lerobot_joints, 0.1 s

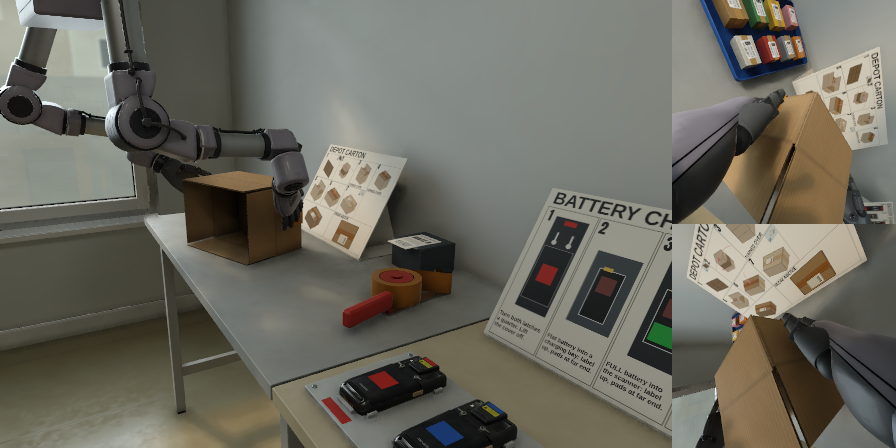R joints -7 8 92 67 -68 43, 390 -111 182, -12 99 -10, 71 2 -71, 29, tips 56 104 74, 30 143 97, 5 154 102, -20 145 98, -44 122 85. L joints -28 10 108 66 -42 54, 332 154 183, 30 -95 -10, -65 -28 71, 27, tips 56 -104 74, 30 -139 103, 5 -153 102, -20 -145 98, -44 -122 85. Torso joints 695. Base. Camera -230 -1187 434, 59 76 -26, 79 -61 1
{"right_j1.pos": -6.9, "right_j2.pos": 8.3, "right_j3.pos": 91.9, "right_j4.pos": 67.5, "right_j5.pos": -68.1, "right_j6.pos": 43.2, "right_grip.pos": 31, "right_thumb_x.pos": 55.6, "right_thumb_y.pos": 103.7, "right_thumb_z.pos": 74.1, "right_index_x.pos": 30.2, "right_index_y.pos": 142.8, "right_index_z.pos": 97.1, "right_middle_x.pos": 5.0, "right_middle_y.pos": 153.5, "right_middle_z.pos": 101.7, "right_ring_x.pos": -20.1, "right_ring_y.pos": 144.6, "right_ring_z.pos": 97.9, "right_little_x.pos": -44.2, "right_little_y.pos": 121.8, "right_little_z.pos": 85.1, "left_j1.pos": -28.3, "left_j2.pos": 10.2, "left_j3.pos": 107.6, "left_j4.pos": 65.8, "left_j5.pos": -41.6, "left_j6.pos": 54.5, "left_grip.pos": 28, "left_thumb_x.pos": 55.6, "left_thumb_y.pos": -103.8, "left_thumb_z.pos": 74.0, "left_index_x.pos": 29.7, "left_index_y.pos": -138.6, "left_index_z.pos": 102.7, "left_middle_x.pos": 5.0, "left_middle_y.pos": -153.3, "left_middle_z.pos": 102.2, "left_ring_x.pos": -20.1, "left_ring_y.pos": -144.6, "left_ring_z.pos": 97.5, "left_little_x.pos": -44.3, "left_little_y.pos": -122.0, "left_little_z.pos": 85.5, "t1.pos": 695.0, "forward.pos": 0.0, "left.pos": 0.0, "turn_left.pos": 0.0}

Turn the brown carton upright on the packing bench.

{"right_j1.pos": -9.1, "right_j2.pos": 10.3, "right_j3.pos": 86.5, "right_j4.pos": 81.6, "right_j5.pos": -60.4, "right_j6.pos": 22.5, "right_grip.pos": 30, "right_thumb_x.pos": 56.2, "right_thumb_y.pos": 104.2, "right_thumb_z.pos": 74.2, "right_index_x.pos": 30.1, "right_index_y.pos": 142.9, "right_index_z.pos": 97.0, "right_middle_x.pos": 5.0, "right_middle_y.pos": 153.4, "right_middle_z.pos": 101.6, "right_ring_x.pos": -19.7, "right_ring_y.pos": 144.3, "right_ring_z.pos": 98.0, "right_little_x.pos": -44.4, "right_little_y.pos": 121.7, "right_little_z.pos": 85.0, "left_j1.pos": -29.4, "left_j2.pos": 11.6, "left_j3.pos": 101.1, "left_j4.pos": 87.6, "left_j5.pos": -33.7, "left_j6.pos": 25.0, "left_grip.pos": 29, "left_thumb_x.pos": 55.5, "left_thumb_y.pos": -103.8, "left_thumb_z.pos": 74.1, "left_index_x.pos": 29.9, "left_index_y.pos": -143.5, "left_index_z.pos": 96.6, "left_middle_x.pos": 5.0, "left_middle_y.pos": -152.5, "left_middle_z.pos": 103.1, "left_ring_x.pos": -20.0, "left_ring_y.pos": -144.7, "left_ring_z.pos": 97.4, "left_little_x.pos": -44.1, "left_little_y.pos": -122.1, "left_little_z.pos": 85.3, "t1.pos": 695.0, "forward.pos": 0.0, "left.pos": -0.1, "turn_left.pos": 0.0}
